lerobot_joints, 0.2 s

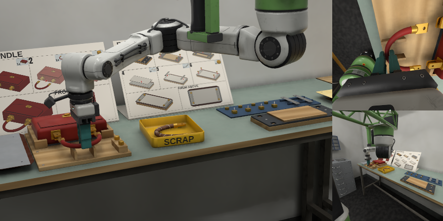R joints -18 92 -97 101 90 -84 -142, 605 486 45, 0 0 -100, 99 -16 0, 14. Torso joints 294. Base. Camera -758 1048 563, 82 -50 -28, -53 -84 -4
{"j1.pos": -18.1, "j2.pos": 91.5, "j3.pos": -96.5, "j4.pos": 100.6, "j5.pos": 90.3, "j6.pos": -83.5, "j7.pos": -142.0, "grip.pos": 15, "t1.pos": 293.7, "forward.pos": 0.0, "left.pos": 0.0, "turn_left.pos": 0.0}

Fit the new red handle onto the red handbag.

{"j1.pos": -18.0, "j2.pos": 91.4, "j3.pos": -96.6, "j4.pos": 100.7, "j5.pos": 90.1, "j6.pos": -83.4, "j7.pos": -141.9, "grip.pos": 13, "t1.pos": 293.8, "forward.pos": 0.1, "left.pos": -0.1, "turn_left.pos": 0.0}
